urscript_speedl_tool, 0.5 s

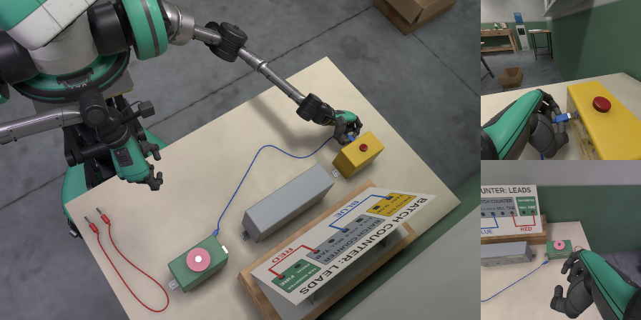R -111 915 394, 43 85 32, 16 27 -95, 13, tips 17 27 107, 18 67 108, 6 43 74, -10 40 66, -21 39 59. L 445 1172 614, 39 82 -42, -78 4 -63, 3, tips 17 -35 106, 18 -60 108, 6 -45 63, -10 -43 56, -22 -42 51. Base. Camera 1202, 7 91 41, 100 -8 0

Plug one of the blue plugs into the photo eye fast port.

speedl(in_tool([0.000, 0.000, 0.000, 0.00, 0.00, 0.00]), a=5) # right
rq_move(220) # right
set_thumb([0.000, 0.000, 0.000]) # right
set_index([0.000, 0.000, 0.000]) # right
set_middle([0.000, 0.000, 0.000]) # right
set_ring([0.000, 0.000, 0.000]) # right
set_little([0.000, 0.000, 0.000]) # right
speedl(in_tool([0.009, 0.001, 0.005, -0.12, 0.05, 0.04]), a=5) # left
rq_move(255) # left
set_thumb([0.000, 0.000, 0.000]) # left
set_index([0.000, 0.000, 0.000]) # left
set_middle([0.000, 0.000, 0.000]) # left
set_ring([0.000, 0.000, 0.000]) # left
set_little([0.000, 0.000, 0.000]) # left
set_base([0.000, 0.000, 0.000])
